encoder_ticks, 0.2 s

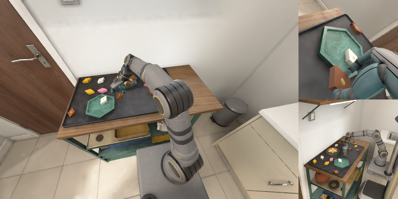R joints -23 22 -6 84 41 68 -88, 459 244 69, 0 -1 -100, -3 100 -1, 18, tips 13 16 104, 13 58 105, 5 37 57. Torso joints 380. Base. Camera 15 145 527, 62 -12 -77, -19 -98 0
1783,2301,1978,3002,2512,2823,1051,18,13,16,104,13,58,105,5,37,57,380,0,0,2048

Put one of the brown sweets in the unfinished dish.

1707,2266,2013,3052,2499,2748,1124,4,14,21,104,14,53,104,5,37,57,380,0,0,2048
